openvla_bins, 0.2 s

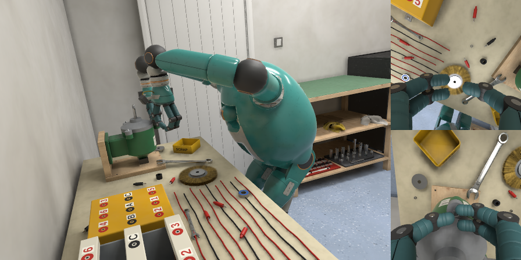R -172 -39 1197, 12 94 30, 44 22 -87, 2, tips 0 -11 129, 12 7 131, -12 9 128. L -94 -1 938, 11 95 29, -67 -14 73, 17, tips 0 18 130, 12 -17 131, -12 -16 131. Base. Camera 1282, -12 -95 -29

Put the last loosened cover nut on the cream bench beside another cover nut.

127 124 127 128 128 128 0 128 128 128 128 128 128 128 128 128 128 128 128 128 128 128 34 128 128 128 128 128 128 128 128 128 128 128 128
